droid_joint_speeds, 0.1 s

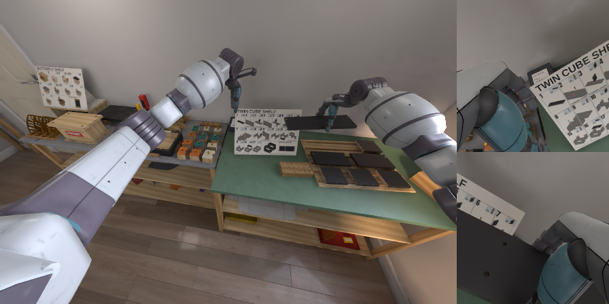R joints 75 42 -51 68 57 -64 13, 909 -374 291, 0 3 -100, 100 9 0, 105, tips 21 -6 153, 30 121 156, 5 119 155. L joints 82 20 -55 66 44 -87 43, 901 105 333, -18 -6 -98, -97 -14 19, 51, tips 21 -22 153, 30 -94 154, 6 -94 154. Torso joints 552. Base. Camera 132 13 754, 70 12 -71, 17 -99 0

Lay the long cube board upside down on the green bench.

[-0.28, 0.13, 0.23, 0.28, 0.38, 0.08, 0.16, 0.24, 0.000, 0.000, 0.000, 0.000, 0.000, 0.000, 0.000, 0.000, 0.000, -0.35, 0.27, 0.25, 0.70, 0.15, 0.10, 0.25, 0.43, 0.000, 0.035, 0.009, 0.000, -0.036, 0.000, 0.000, -0.037, 0.000, 0.000, 0.000, 0.000, 0.00]
